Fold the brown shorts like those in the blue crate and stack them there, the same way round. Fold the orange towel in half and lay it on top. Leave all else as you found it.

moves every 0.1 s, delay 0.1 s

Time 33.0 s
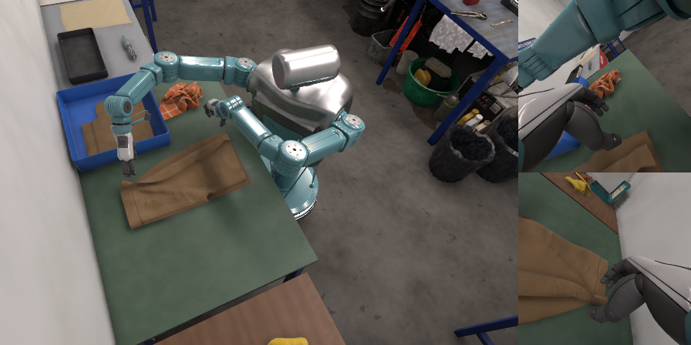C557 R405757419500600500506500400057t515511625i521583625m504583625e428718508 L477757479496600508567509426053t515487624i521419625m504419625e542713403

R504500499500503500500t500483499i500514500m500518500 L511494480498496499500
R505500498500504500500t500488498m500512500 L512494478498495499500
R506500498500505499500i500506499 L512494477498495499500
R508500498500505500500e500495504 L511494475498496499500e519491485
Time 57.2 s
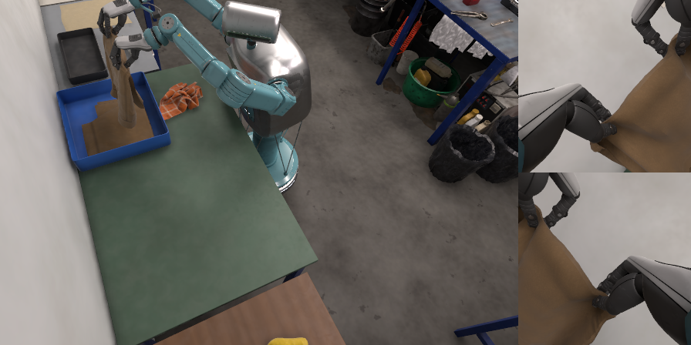C557 R380691515455587479432451445003t516532625i522549625m507550626e426688607 L399691474455587478585549520003t516468624i521450625m508450626e495679443

hold
hold
hold
hold
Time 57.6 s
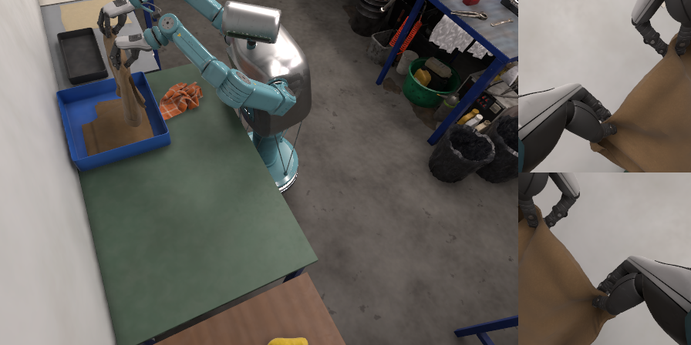C557 R380691515455587479432451445003t516532625i522549625m507550626e426687607 L399691474455587478585549520003t516468624i521450625m508450626e495679443

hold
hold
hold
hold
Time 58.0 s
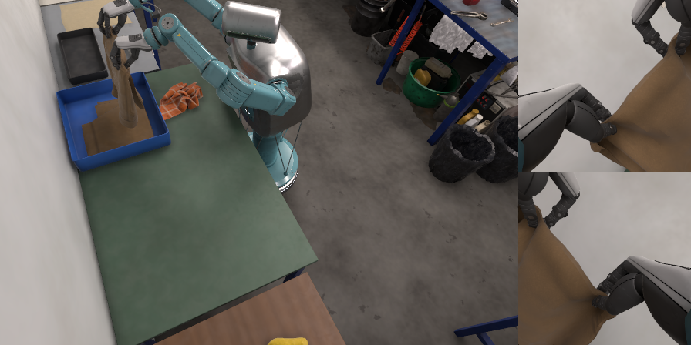C557 R380691515455587479432451445003t516532625i522549625m507550626e426687607 L399691474455587478585549520003t516468624i521450625m508450626e495679443

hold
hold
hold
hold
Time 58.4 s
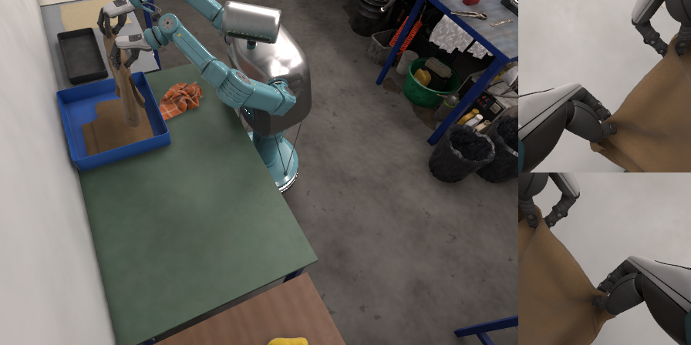C557 R380691515455587479432451445003t516532625i522549625m507550626e426687607 L399691474455587478585549520003t516468624i521450625m508450626e495679443

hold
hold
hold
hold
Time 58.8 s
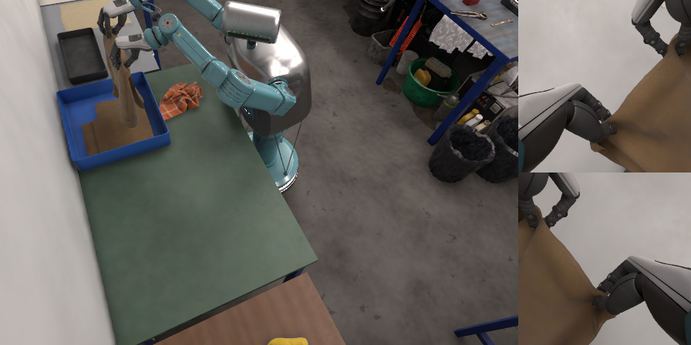C557 R380691515455587479432451445003t516532625i522549625m507550626e426687607 L399691474455587478585549520003t516468624i521450625m508450626e495679443

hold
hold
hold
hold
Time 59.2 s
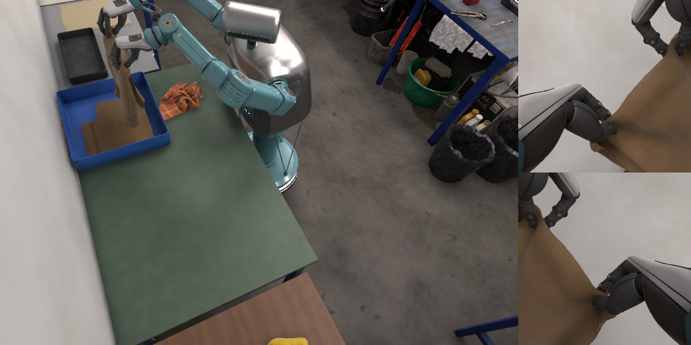C557 R380691515455587479432451445003t516532625i522549625m507550626e426687607 L399691474455587478585549520003t516468624i521450625m508450626e495679443

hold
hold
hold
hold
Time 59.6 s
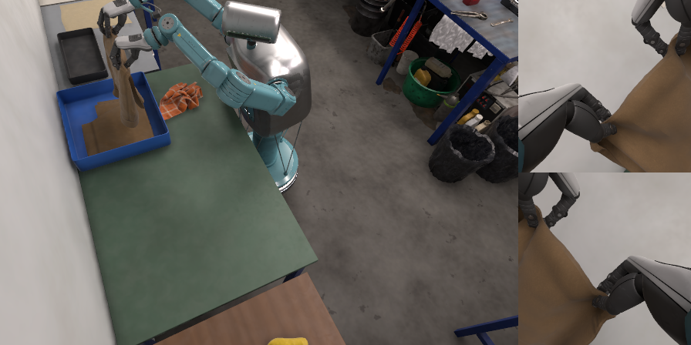C557 R380691515455587479432451445003t516532625i522549625m507550626e426687607 L399691474455587478585549520003t516468624i521450625m508450626e495679443

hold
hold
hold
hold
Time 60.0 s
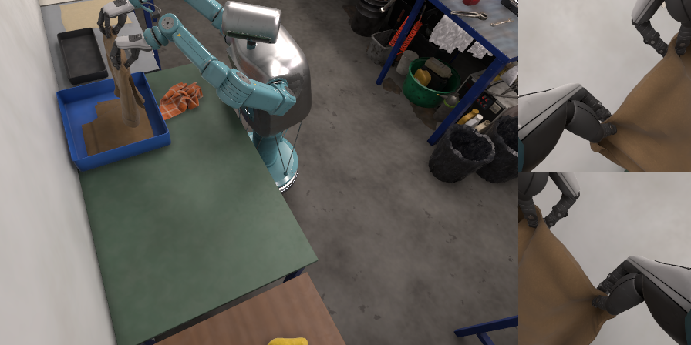C557 R380691515455587479432451445003t516532625i522549625m507550626e426687607 L399691474455587478585549520003t516468624i521450625m508450626e495679443

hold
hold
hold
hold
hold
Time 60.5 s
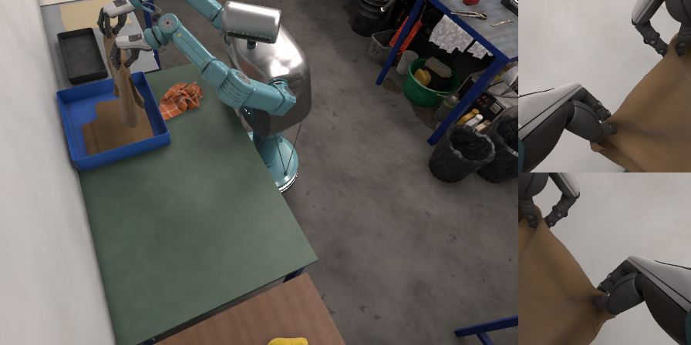C557 R380691515455587479432451445003t516532625i522549625m507550626e426687607 L399691474455587478585549520003t516468624i521450625m508450626e495679443

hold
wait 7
R495500499500500501500 L495500499499500501500
R490500498499500502500 L490500497499500502500
R485501497499500502500 L486500495499500502500
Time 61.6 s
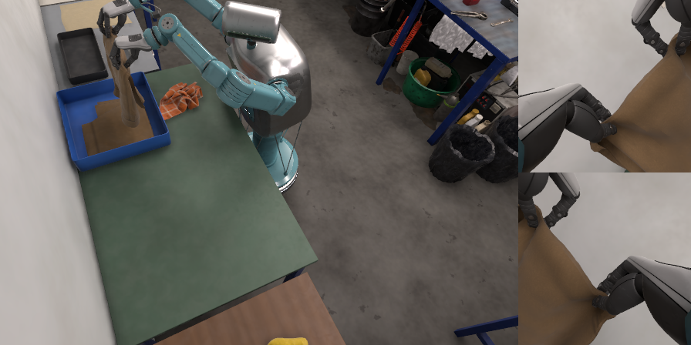C557 R379691515454586479432451445003t516532625i522549625m507550626e425688606 L398691474454586478584550520003t516468624i521450625m508450626e495679443

R484500496499500502500 L485500495499500502500
R483500496499500503500 L484500494499500503500
R482501496499500503500 L483501494498500503500
R481502495499500504500 L482501493498500503500
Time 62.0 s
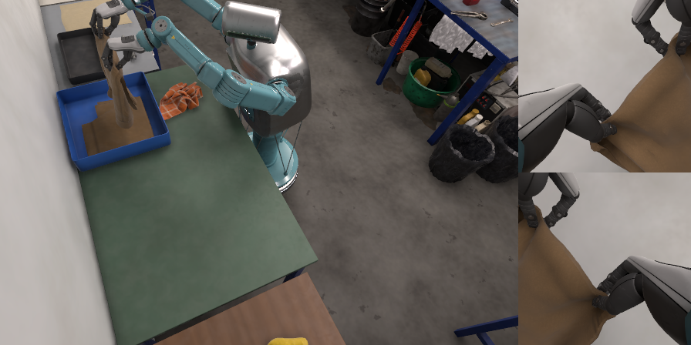C557 R372691513452585477434448446003t516532625i522549625m507550626e424689604 L392691472452585477583553520003t516468624i521450625m508450626e492681444

R480502495498500504500 L481501492498500504500
R479502495498500504500 L480502492498500504500
R478502495499500504500e497503493 L479502492498500504500e492506505
R477502494499500504500 L479503491498500504500e493506505
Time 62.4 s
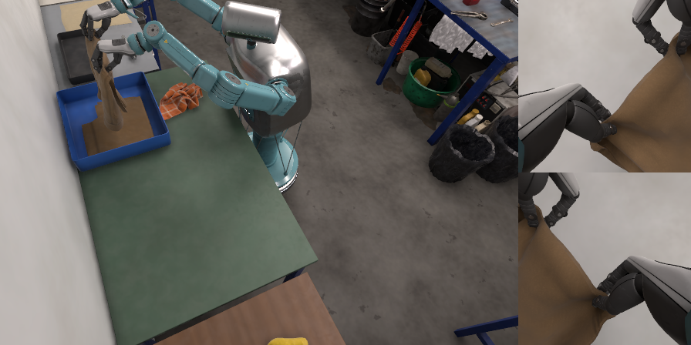C557 R364692510448582475437444447003t516532625i522549625m507550626e422692602 L383692469448582475580557518003t516468624i521450625m508450626e488684446

R477503494498500504500 L479503491498500504500e492507506
R476505494498500504500 L477504490498500504500
R475504494498501505500 L477504490498500505500
R475504494498501505500 L478504489498500505500
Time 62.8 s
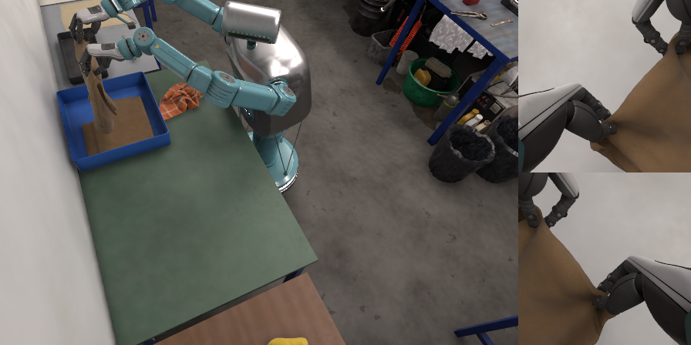C557 R355693507444578473440439448003t516532625i522549625m507550626e420694598 L374693466444578473577561517003t516468624i521450625m508450626e483687449

R476505493498500505500 L477505489498500505500
R474507492498500505500 L475506488498500505500
R473508492498500506500 L475507488497500506500
R473510491498500506500e496510485 L475510487497500506500
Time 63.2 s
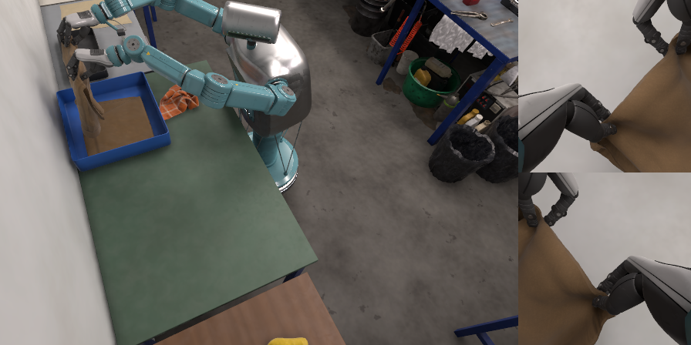C557 R345695503439574471444434450003t516532625i522549625m507550626e418698592 L364695462439574472573566515003t516468624i521450626m509450626e478693453

R475512492497500506500e497511485 L476512488497499506500
R478515493497501506500 L479515489497499505500
R481518494498501505500 L483517491498500505500
R485520495 L487520492
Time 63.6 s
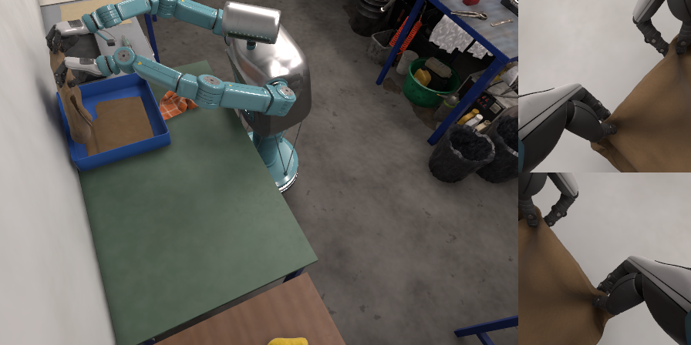C557 R334700499434568468449428453003t516532625i522549625m507550626e416703585 L354700458434568468568572513003t516467624i521450626m509450626e472700459

R489523497 L490524493
R493525500500500500500 L494525496e495519497
R499525502501500499500 L500524498500500498500e499516490
R507523504502500497500 L508521500501499496500e505508484
